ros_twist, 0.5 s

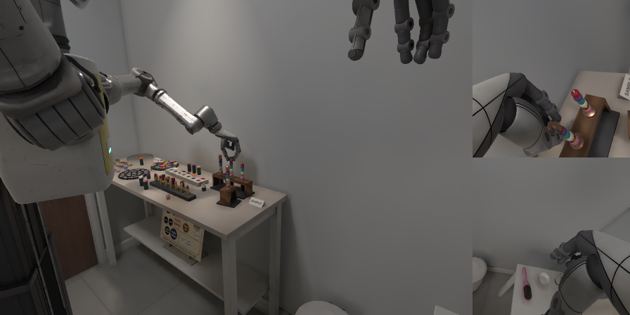R 500 -453 1338, 0 0 -100, 100 0 0, 104, tips 9 -10 133, 25 112 135, 7 113 135, -11 113 131. L 616 364 970, -1 0 -100, -98 19 1, 10, tips 17 -38 134, 26 -64 135, 7 -64 135, -11 -46 60. Base. Camera 169 -697 1298, 39 88 -27, 91 -42 -2

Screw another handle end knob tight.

right_twist: {linear: {x: 0.000, y: -0.001, z: 0.000}, angular: {x: 0.00, y: 0.00, z: 0.00}}
right_gripper: {position: 0.104}
right_thumb: {thumb_x: 0.000, thumb_y: 0.000, thumb_z: 0.000}
right_index: {index_x: 0.000, index_y: 0.000, index_z: 0.000}
right_middle: {middle_x: 0.000, middle_y: 0.000, middle_z: 0.000}
right_ring: {ring_x: 0.000, ring_y: 0.000, ring_z: 0.000}
left_twist: {linear: {x: -0.001, y: -0.001, z: -0.001}, angular: {x: 0.00, y: 0.00, z: 0.22}}
left_gripper: {position: 0.010}
left_thumb: {thumb_x: 0.001, thumb_y: 0.016, thumb_z: 0.004}
left_index: {index_x: 0.002, index_y: -0.011, index_z: 0.003}
left_middle: {middle_x: -0.001, middle_y: -0.006, middle_z: 0.002}
left_ring: {ring_x: -0.001, ring_y: -0.001, ring_z: 0.000}
cmd_vel: {linear: {x: 0.000, y: 0.000}, angular: {z: 0.000}}
